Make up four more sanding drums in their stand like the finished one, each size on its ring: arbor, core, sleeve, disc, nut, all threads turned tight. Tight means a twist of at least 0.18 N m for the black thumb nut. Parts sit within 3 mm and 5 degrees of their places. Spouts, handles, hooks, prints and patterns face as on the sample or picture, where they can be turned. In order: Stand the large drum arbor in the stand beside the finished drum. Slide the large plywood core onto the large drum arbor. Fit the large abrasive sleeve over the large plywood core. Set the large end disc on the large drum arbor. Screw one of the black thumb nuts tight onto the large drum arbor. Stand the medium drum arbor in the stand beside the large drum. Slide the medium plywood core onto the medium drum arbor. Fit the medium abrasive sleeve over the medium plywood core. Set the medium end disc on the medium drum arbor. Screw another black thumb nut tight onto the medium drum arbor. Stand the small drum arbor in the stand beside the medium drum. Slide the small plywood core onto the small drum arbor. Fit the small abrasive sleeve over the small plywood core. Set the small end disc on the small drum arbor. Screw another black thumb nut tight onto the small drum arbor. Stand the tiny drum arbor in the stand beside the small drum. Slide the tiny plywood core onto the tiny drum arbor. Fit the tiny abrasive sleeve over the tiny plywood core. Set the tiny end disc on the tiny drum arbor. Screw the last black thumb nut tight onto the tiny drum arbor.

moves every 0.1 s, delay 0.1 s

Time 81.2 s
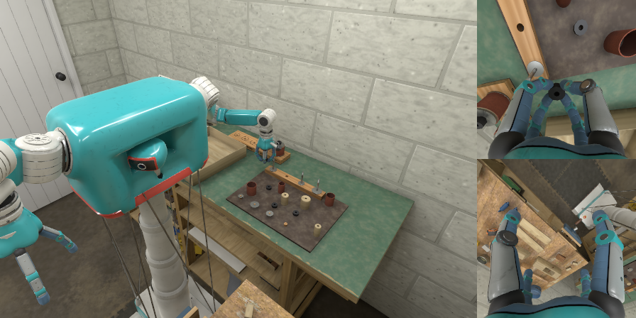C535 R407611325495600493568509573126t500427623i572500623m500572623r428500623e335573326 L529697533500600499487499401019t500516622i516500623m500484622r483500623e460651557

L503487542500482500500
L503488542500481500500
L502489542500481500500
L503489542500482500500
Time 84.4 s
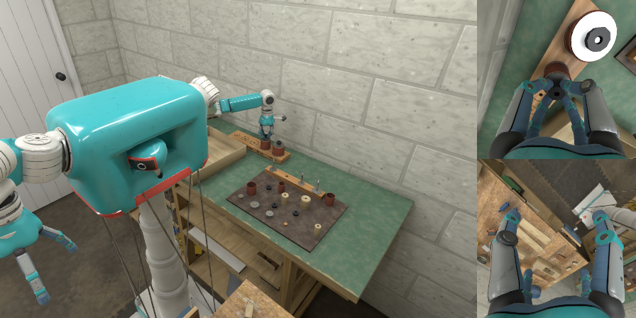C535 R407611325495600493568509573126t500427623i572500623m500572623r428500623e335573326 L534698586500600500560500420019t500516622i516500623m500484622r484500623e462646561

Li480501489r520501489
Li480501489r520501489
Li480502489r520502489
L499500499500502500500i480502489r520502489
L499500498500512500500i480502489r520502489
L499500498500523500500i480502489r520502489
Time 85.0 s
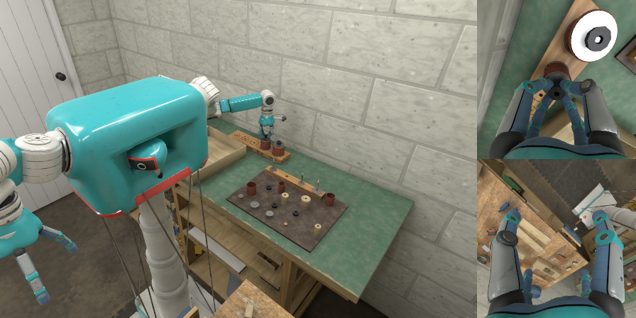C535 R407611325495600493568509573126t500427623i572500623m500572623r428500623e335573326 L534698586500600500559500419019t500516622i516500623m500484622r484500623e462646561

L499500498500536500500i480502489r520502489
L499501498500546500500i480502489r520502489
L499501498500551500500i480502489r520502489
L499501498500551500500i480502489r520502489
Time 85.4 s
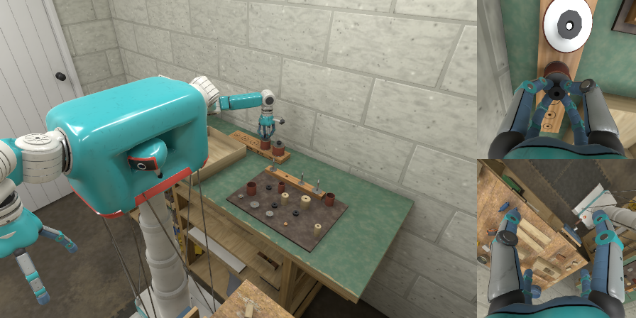C535 R407611325495600493568509573126t500427623i572500623m500572623r428500623e335573326 L534698586500600499512500401019t500516622i516500623m500484622r484500623e462642564

L499501498500552500500i480502489r520502489
L499500498500551500500i480502489r520502489
L499500498501551500500i480502489r520502489
L499501498501551499500i480502489r520502489
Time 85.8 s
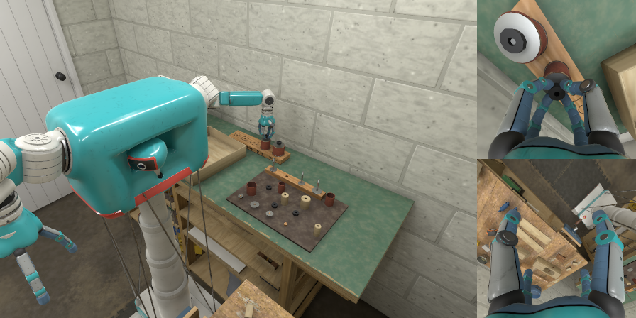C535 R407611325495600493568509573126t500427623i572500623m500572623r428500623e335573326 L534698586499600499439499421019t500516622i516500623m500484622r483500623e461635568

L499501498500552499500i480502489r520502489
L499501498500551500500i480502489r520502489
L499501499500551500500i480502489r520502489
L499501498500551500500i480502489r520502489
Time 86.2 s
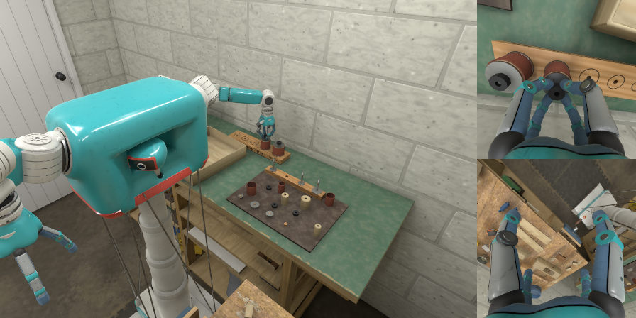C535 R407611325495600493568509573126t500427623i572500623m500572623r428500623e335573326 L534698586500600500401500487019t500516622i516500623m500484622r484500623e461630570

L498500498501552500500i480502489r520502489
L499501498501552500500i480502489r520502489
L499501499500551500500i480502489r520502489
L499500499500551500500i480502489r520502489
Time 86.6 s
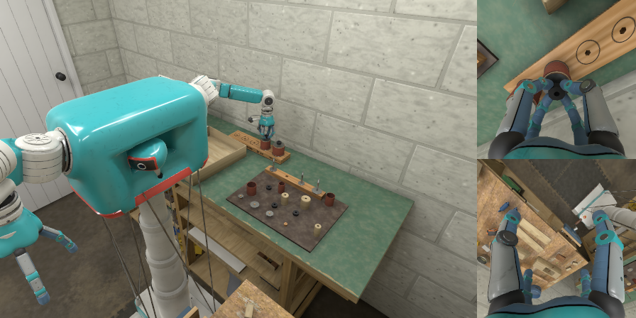C535 R407611325495600493568509573126t500427623i572500623m500572623r428500623e335573326 L534698586500600501420499560019t500517622i516500623m500484622r484500623e462625572

L499500498500551500500i480502489r520502489e515506498
L499500498500552499500i480502489r520502489
L499501498500551499500i480502489r520502489
L499500498501551500500i480502489r520502489e515509497
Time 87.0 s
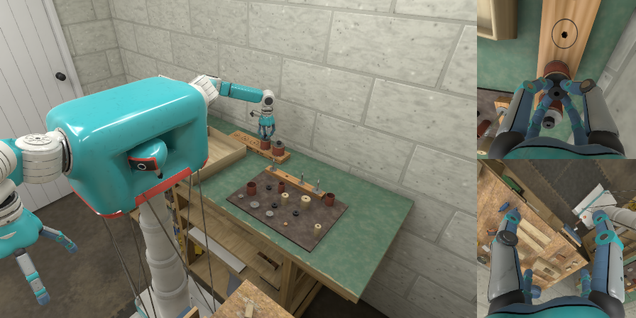C535 R407611325495600493568509573126t500427623i572500623m500572623r428500623e335573326 L534698586500600500485500599019t500516622i516500623m500484622r484500623e462623572

L499500498501551500500i480502489r520502489e512515495
L499501498500552500500i480502489r520502489
L499500498500552499500i480502489r520502489
L499500498500548499500i480502489r520502489
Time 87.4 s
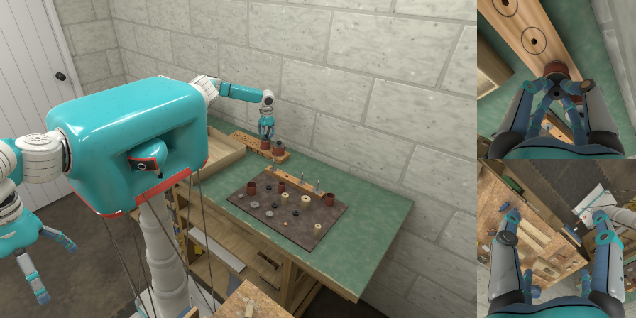C535 R407611325495600493568509573126t500427623i572500623m500572623r428500623e335573326 L534698586500600500550500587019t500516622i516500623m500484622r484500623e462623572

L499500498500530500500i480502489r520502489
Li480502489r520502489
Li480502489r520502489
Li480503489r520502489
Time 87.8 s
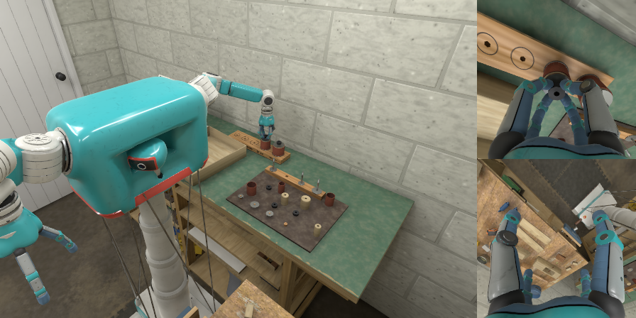C535 R407611325495600493568509573126t500427623i572500623m500572623r428500623e335573326 L534698586500600500589500546019t500516622i516500623m500484622r484500623e463621573

Lt500491495i485502492m500513493r515502492
L499500498500497500500t500497499i495501498m500505498r505501498
L499500498500495500500t500501500i501500500m500499500r499500500
L498501498500496500500t500502500i502500500m500498500r498500500
L498501498500497500500t500503500i503500500m500497500r497500500
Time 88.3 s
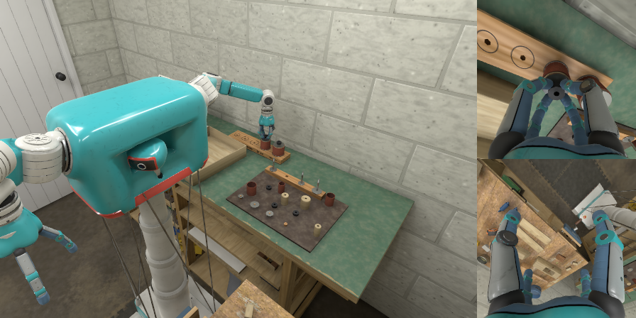C535 R407611325495600493568509573126t500427623i572500623m500572623r428500623e335573326 L534698586500600500587500550021t500517623i517500624m500483623r483500623e463621573

L498501498500490500500t500503500r497500500
L498500498500480500500t500502500
L498500499500466500500i503500500r497500500
L499500499500454500500m500499500r498500500
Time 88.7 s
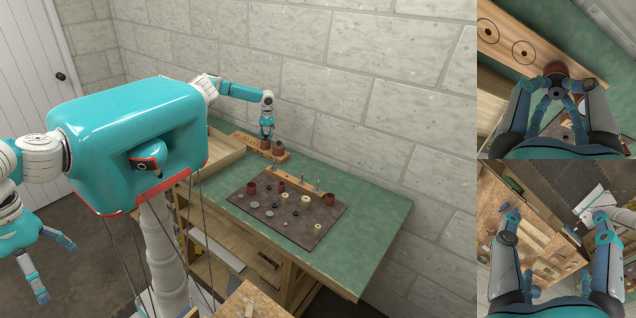C535 R407611325495600493568509573126t500427623i572500623m500572623r428500623e335573326 L534698586500600500577500563027t500521623i520500624m500480623r480500623e462622573

L499500498500448500500t500501501m500498501
L498500498500447500500
L498500498500448500500
L499500498499448500500m500499500
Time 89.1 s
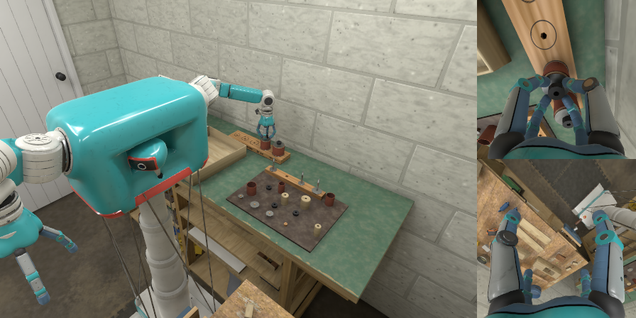C535 R407611325495600493568509573126t500427623i572500623m500572623r428500623e335573326 L534698586500600501514499599030t500522623i522500624m500479623r478500623e461625572

L499500499499448500500
L499500499500448500500
L498500498500448500500
L498501498500448500500e514521491
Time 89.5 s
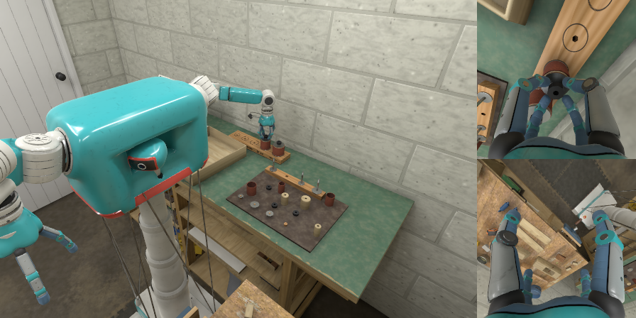C535 R407611325495600493568509573126t500427623i572500623m500572623r428500623e335573326 L534698586500600500440500580031t500522623i522500624m500478623r478500623e461630570

L499500498500448500500
L499500498499448500500
L499500498499447500500
L499500498500447500500
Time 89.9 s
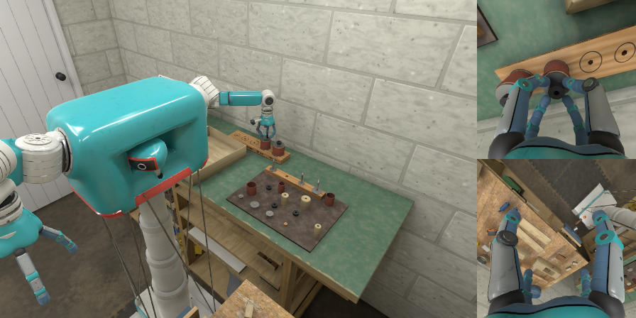C535 R407611325495600493568509573126t500427623i572500623m500572623r428500623e335573326 L534698586500600500401500514031t500522623i522500624m500478623r478500623e461637567

L499500498500448500500
L499500499499448500500
L498501499499448500500
L499500498500448500500
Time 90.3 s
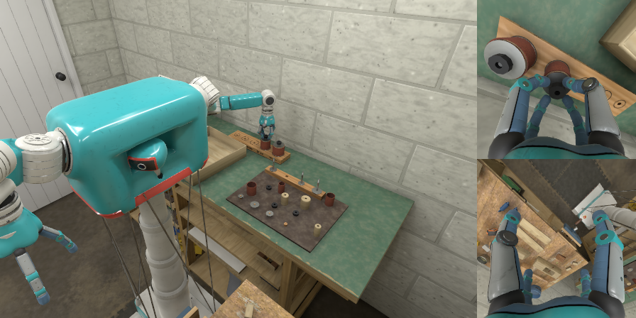C535 R407611325495600493568509573126t500427623i572500623m500572623r428500623e335573326 L534698586500600500421500439031t500522623i522500624m500478623r478500623e462643563

L499500498500448500500
L499500498500448500500
L499500498500448500500
L499499499500448500500
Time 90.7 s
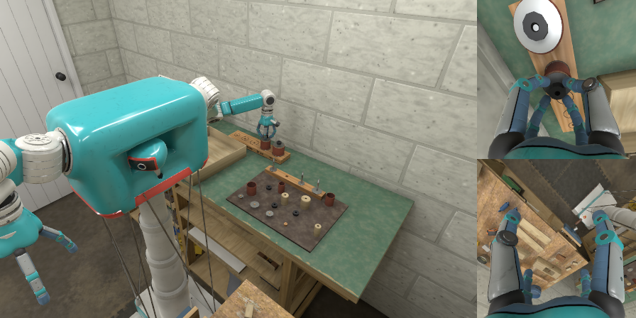C535 R407611325495600493568509573126t500427623i572500623m500572623r428500623e335573326 L534698586500600500488500401031t500522623i522500624m500478623r478500623e464651558

L499500499500448500500
L499500498500449499500
L499500498500448499500
L499500498499448500500
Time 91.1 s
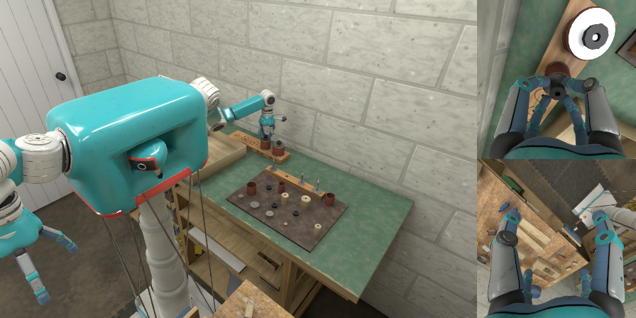C535 R407611325495600493568509573126t500427623i572500623m500572623r428500623e335573326 L534698586500600500554500416031t500522623i522500624m500478623r478500623e468658552

L499500499499448500500
L499500499500451500500
L499500498500470500500
L499500498500490500500
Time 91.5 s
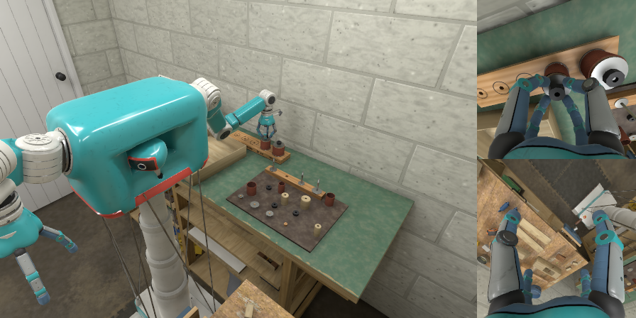C535 R407611325495600493568509573126t500427623i572500623m500572623r428500623e335573326 L534698586500600499599500487031t500522623i522500624m500478623r478500623e474664544

hold
hold
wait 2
L499499499
hold
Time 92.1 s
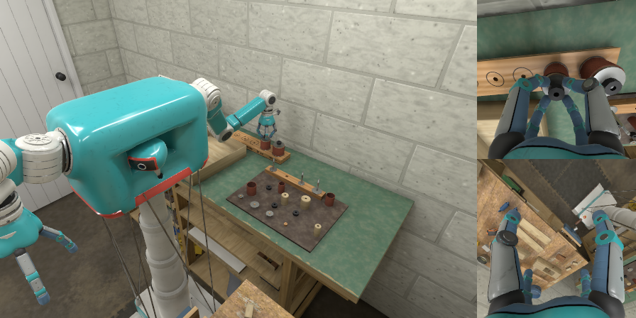C535 R407611325495600493568509573126t500427623i572500623m500572623r428500623e335573326 L534699586500600499600500496031t500522623i522500624m500478623r478500623e475664543

hold
hold
Lt500494500i494500500m500505500r506500500
hold
L499501498t500494500i494500500m500506500
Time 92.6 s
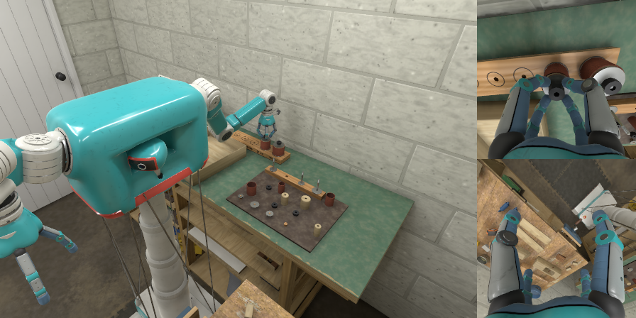C535 R407611325495600493568509573126t500427623i572500623m500572623r428500623e335573326 L534698586500600500600500496026t500519624i520500624m500479623r480500624e475664543

Lt500494499i493500499r501500499
Lt500499499i493500499m500501499
Lt500498499i498500499m500503499r503500499
L499500499500502500500t500494497i493500496m500510496r510500496
L499500499500506500500t500491496i489500494m500514494r514500494
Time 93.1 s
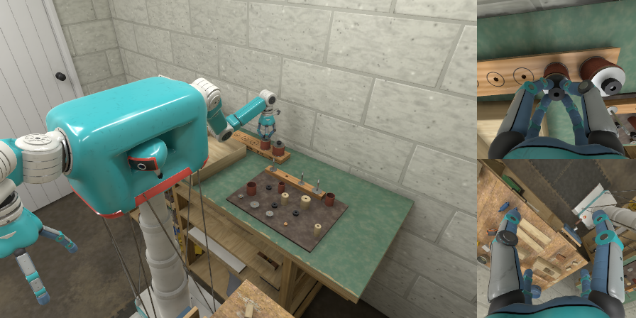C535 R407611325495600493568509573126t500427623i572500623m500572623r428500623e335573326 L534698586500600500600500496022t500516624i515500624m500481624r480500623e475664543

L499500499500514500500
L499500498501524500500
L499500498501537499500t500491496i488500494m500514494r514500494
L499500499500547500500
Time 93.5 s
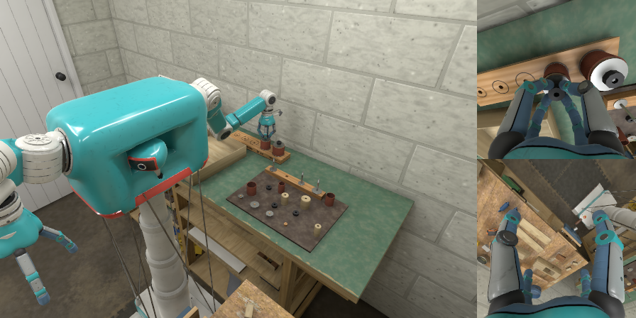C535 R407611325495600493568509573126t500427623i572500623m500572623r428500623e335573326 L534699586500600499598500480019t500515623i515500623m500482624r482500623e473663545

L499500499500552500500i487500494m500515493e499479522
L498500499500552500500t500490495i486500493m499516492r515500493
L498500499500551500500t500489494i485500492r517500492
L498500499500552500500m499516492
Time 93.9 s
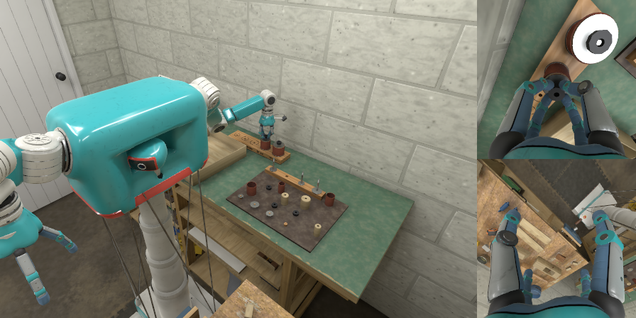C535 R407611325495600493568509573126t500427623i572500623m500572623r428500623e335573326 L534698586500600500554500416019t500515623i515500623m500482623r482500623e468657552

L498501500501552500500m499516492
L499501500501552500500t500489495m499516492
L499500500500551500500
L499501500500552500500
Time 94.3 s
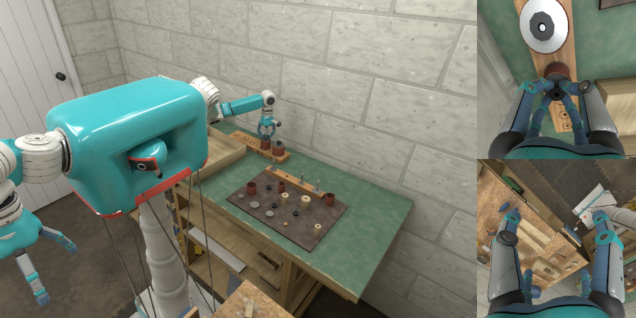C535 R407611325495600493568509573126t500427623i572500623m500572623r428500623e335573326 L534698586499600500488500401019t500515623i514500623m500483623r482500623e464650559

L499501500500552499500
L499500500500552499500
L500501500501552500500
L500501500501552500500
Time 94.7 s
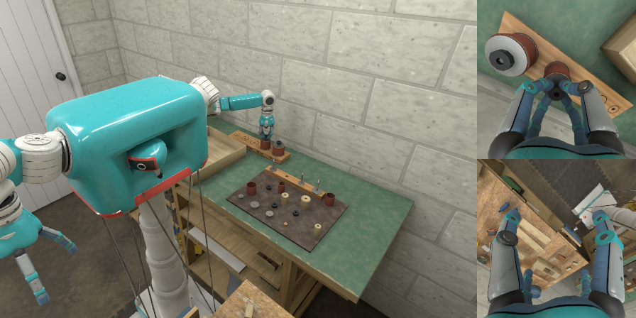C535 R407611325495600493568509573126t500427623i572500623m500572623r428500623e335573326 L534698586499600499421499439019t500515623i515500623m500483623r482500623e462643563

L500501500500552499500
L500501500500552499500
L501501500501552499500
L501501499501552500500
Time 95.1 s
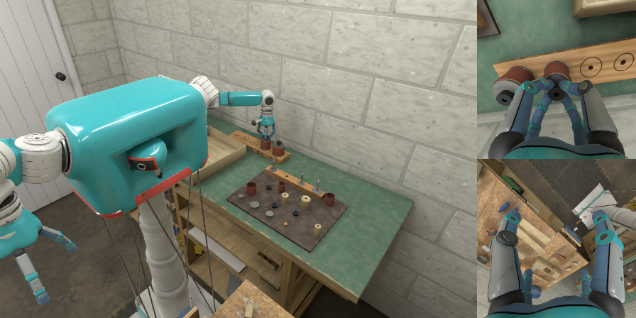C535 R407611325495600493568509573126t500427623i572500623m500572623r428500623e335573326 L533698586499600500401499512019t500515623i515500623m500483623r482500623e461636567

L501501499501552500500
L501501499500552499500
L501501498500553499500
L500501498500553499500
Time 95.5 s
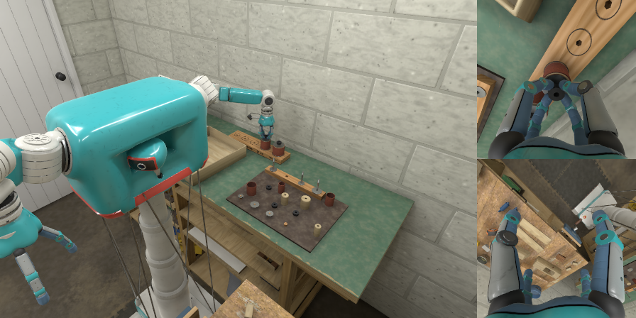C535 R407611325495600493568509573126t500427623i572500623m500572623r428500623e335573326 L533698586500600500446499584019t500515623i515500623m500483623r483500623e461629570

L500501498500552500500
L500501498500552500500
L500501497500552499500
L500501497500552499500
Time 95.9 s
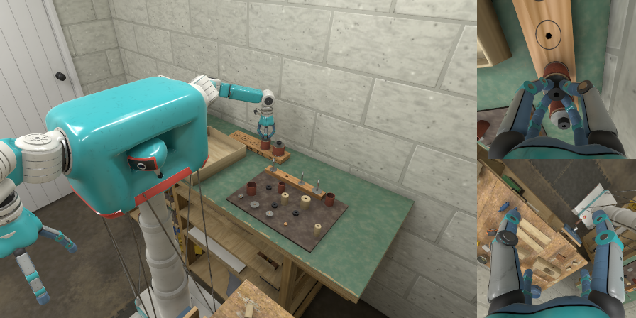C535 R407611325495600493568509573126t500427623i572500623m500572623r428500623e335573326 L534698586500600500513500599019t500515623i515500623m500483623r483500623e462624572

L499501497500552500500t500489494m499516492r515500493
L499501497501549500500
L499501497500531500500
hold
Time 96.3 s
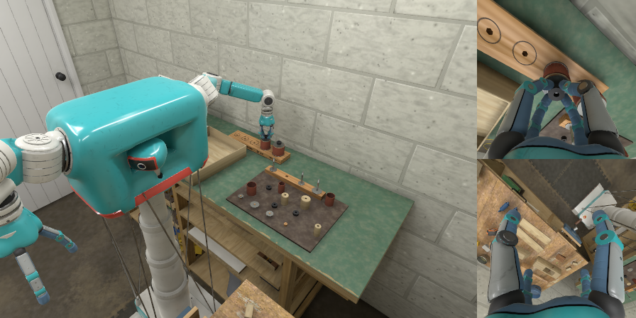C535 R407611325495600493568509573126t500427623i572500623m500572623r428500623e335573326 L534698586500600500584500555019t500515623i515500623m500482623r482500623e463620573

hold
Lm499516492
Lt500492496i488500494m499512494r512500495
L499501497500497500500t500497499i496500499m500504499r504500499
L499501497500494500500t500501500i501500500m500499500r499500500
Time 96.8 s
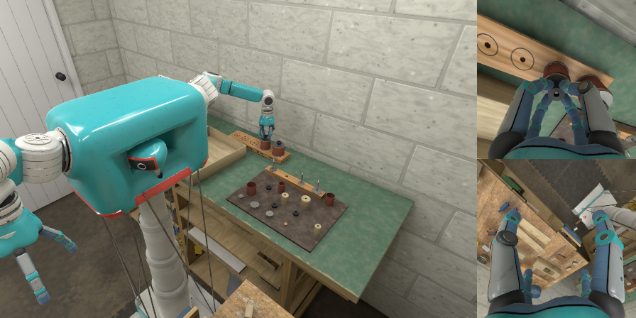C535 R407611325495600493568509573126t500427623i572500623m500572623r428500623e335573326 L534698586500600500589500546019t500515623i515500623m500482623r482500623e463620573

Lt500502500i502500500m500498500r498500500
L498501497500497500500t500503500i503500500m500497500r497500500
L498501498500489500500t500504500i504500500m500496500r496500500
L498500498500479500500t500505500i506500500
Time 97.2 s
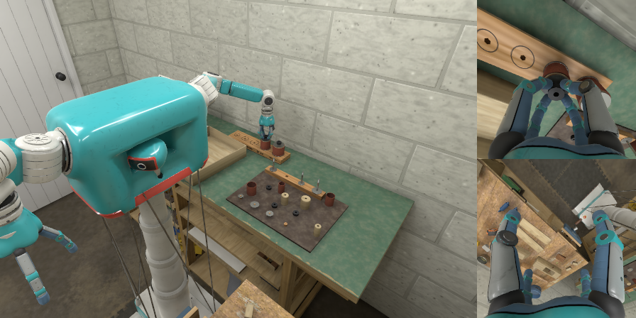C535 R407611325495600493568509573126t500427623i572500623m500572623r428500623e335573326 L534698586500600500586500551024t500517623i518500624m500480624r480500623e463620573

L499500498500465500500i504500500m500499500r499500500
L499500498500454500500
L499500499500449500500
L499500498500448500500
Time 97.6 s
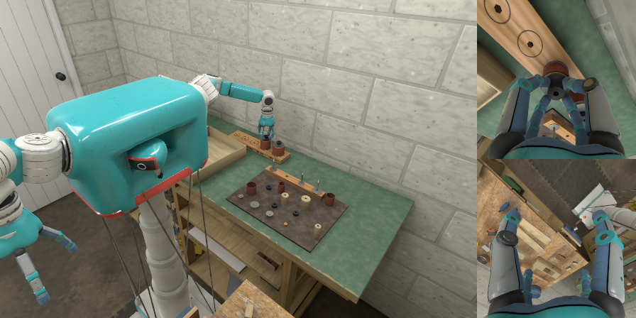C535 R407611325495600493568509573126t500427623i572500623m500572623r428500623e335573326 L534699586500600500559500581031t500522623i522500624m500477624r478500624e463623572

L498500498500448500500
L498500498500448500500
L499500498500448500500e513520493
L498500499500448500500
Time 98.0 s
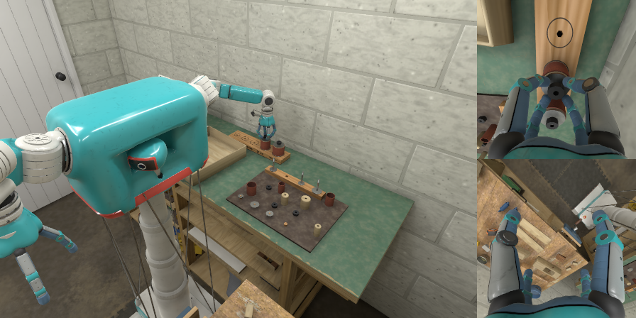C535 R407611325495600493568509573126t500427623i572500623m500572623r428500623e335573326 L534698586500600501475499597031t500522623i523500624m500478624r478500623e462627571

L499500498500448500500
L499500498499448500500
L499500498499448500500
L498501499500448500500
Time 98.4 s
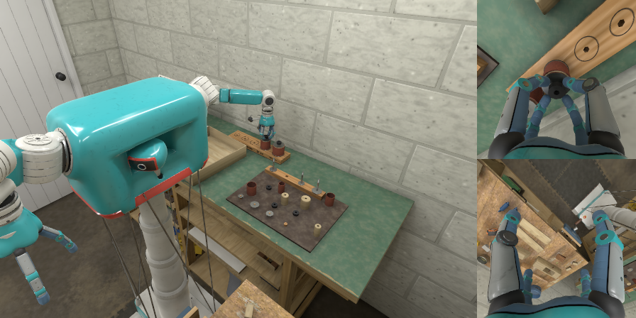C535 R407611325495600493568509573126t500427623i572500623m500572623r428500623e335573326 L534698586500600500414500551031t500522623i523500624m500478624r478500623e461633569

L499500499500447500500
L499500498500448500500
L498500498500449500500
L499500498500448500500
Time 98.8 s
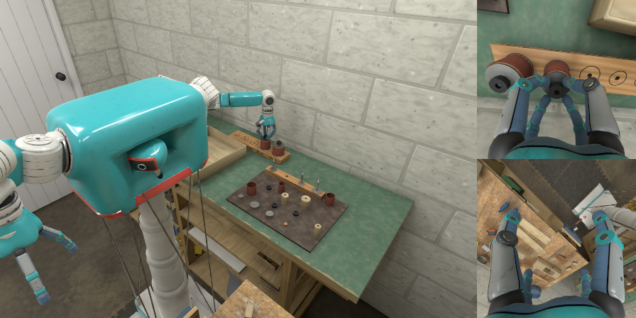C535 R407611325495600493568509573126t500427623i572500623m500572623r428500623e335573326 L534698586499600500403499474031t500522623i523500624m500478624r478500623e462639566

L499500498500448500500
L499500498500448500500
L499500498500448499500e520518487
L499500499500448499500
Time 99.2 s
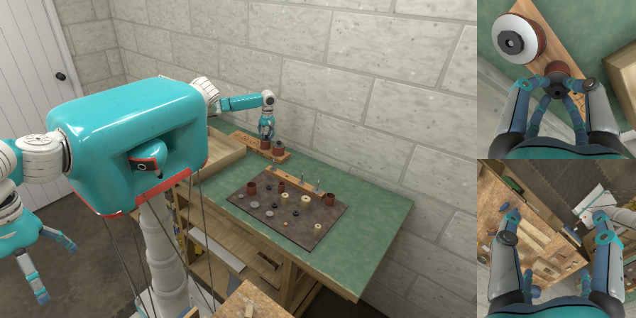C535 R407611325495600493568509573126t500427623i572500623m500572623r428500623e335573326 L534698586499600500442500419031t500522623i523500624m500478624r478500623e463646562

L499500498499448500500
L499500498499448500500
L499500499500448500500
L498500499500448500500
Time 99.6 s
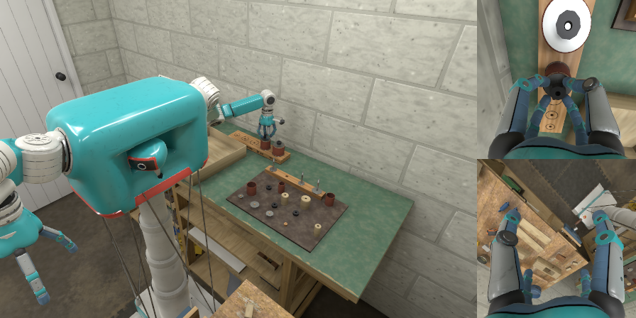C535 R407611325495600493568509573126t500427623i572500623m500572623r428500623e335573326 L534698586500600499527499404031t500522623i523500624m500478624r478500623e466654556

L499500498500448500500
L499500498500448500500
L499500498500449500500
L499500499500451500500
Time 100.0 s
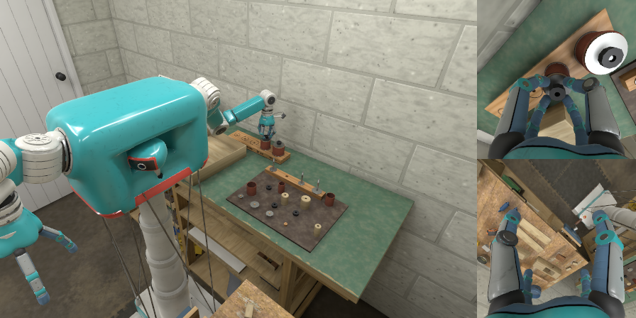C535 R407611325495600493568509573126t500427623i572500623m500572623r428500623e335573326 L534698586500600500587500451031t500522623i523500624m500478624r478500623e470660549

L499499499500470499500
L499500498500490500500
L499500498500499500500
hold
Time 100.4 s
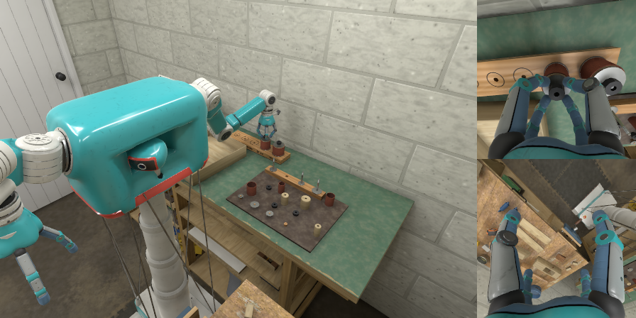C535 R407611325495600493568509573126t500427623i572500623m500572623r428500623e335573326 L534699586500600500600500496031t500522623i523500624m500478624r478500623e474664544

Lt500495500i494500500m500505500r505500500
Lt500494500m500506500r506500500
L499501499t500494500i493500500m500506500r506500500
Lt500494500i493500499m500501499r501500499
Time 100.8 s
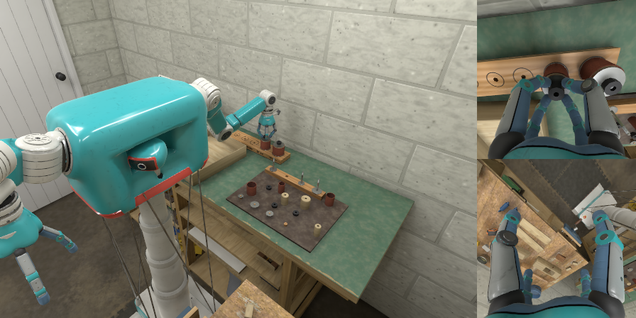C535 R407611325495600493568509573126t500427623i572500623m500572623r428500623e335573326 L534699586500600500600500496025t500519623i519500624m500480624r480500624e474664544

L499501499t500498500i493500499
Lt500497498i496500498m500507497r507500497
Lt500494496i492500495m500513495r513500495
L498500498500502500500t500492496i489500494m500516494r516500494
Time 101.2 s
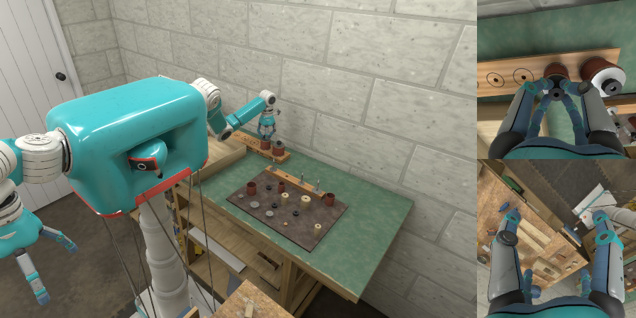C535 R407611325495600493568509573126t500427623i572500623m500572623r428500623e335573326 L534699586500600500600500496023t500516624i515500624m500480624r480500624e474664544

L499500498500505500500m500514494
L499500499500514500500r514500494
L499500499500525500500
L499500499501537500500e500484518
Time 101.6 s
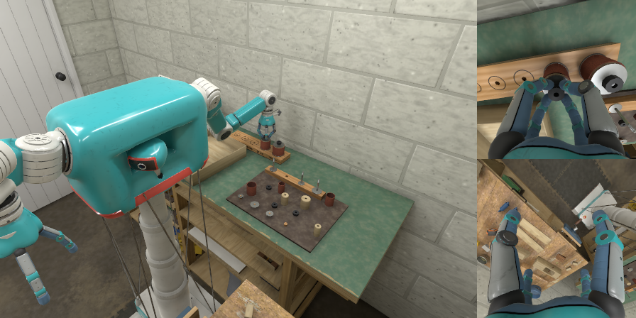C535 R407611325495600493568509573126t500427623i572500623m500572623r428500623e335573326 L534699586500600499599500485020t500515623i515500623m500482624r481500624e474663545

L499500499501546500500
L498500499500551500500t500491496i488500494m499515494r515500493
L498501499500552500500t500490495i487500493m499516493r517500492
L499501499500552499500t500489494i485500492m499517492r518500491
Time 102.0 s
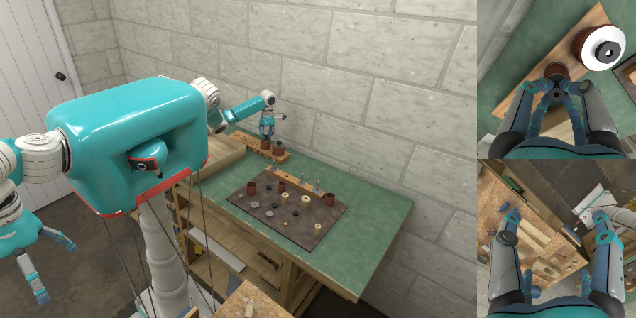C535 R407611325495600493568509573126t500427623i572500623m500572623r428500623e335573326 L534699586500600500569500428020t500515623i515500623m500482623r481500624e468658551

L499501499500551499500m499517492r518500492
L498501500501552500500m499517492
L499500500501552500500m499517492
L499501500500552500500
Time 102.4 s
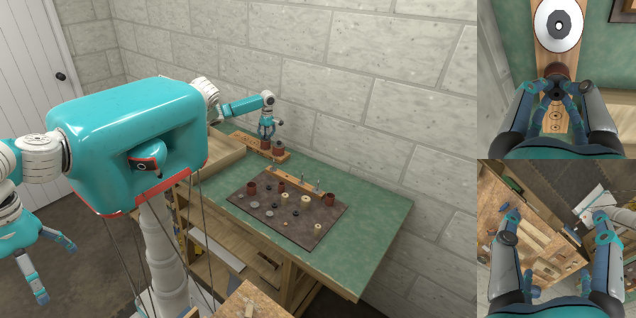C535 R407611325495600493568509573126t500427623i572500623m500572623r428500623e335573326 L534699586500600500498500400019t500515623i515500623m500483624r482500624e464651557

L499501500500552500500
L499501500501552499500
L500501500501552499500
L500501500500552500500
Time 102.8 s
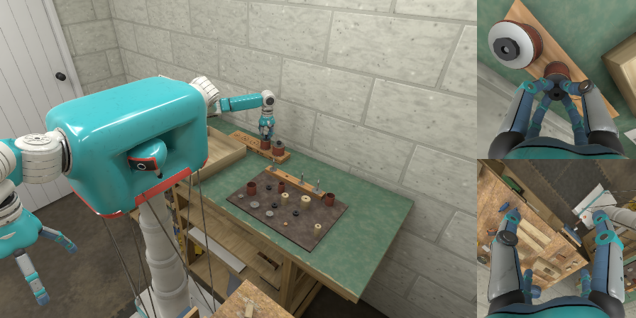C535 R407611325495600493568509573126t500427623i572500623m500572623r428500623e335573326 L534699586499600500428500431019t500515623i515500623m500483624r482500624e462644563

L500501500500553500500
L500501500500553500500
L500501499501552499500
L500501499501551499500
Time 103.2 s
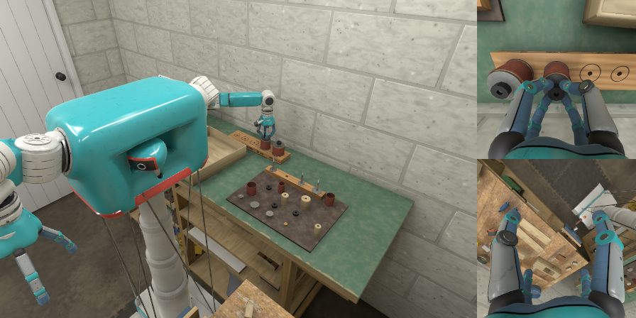C535 R407611325495600493568509573126t500427623i572500623m500572623r428500623e335573326 L533699586499600500400499503019t500515623i515500623m500483624r482500624e461637567

L500501499500552500500
L501501499500552500500
L500501499500552499500
L500501498500552499500
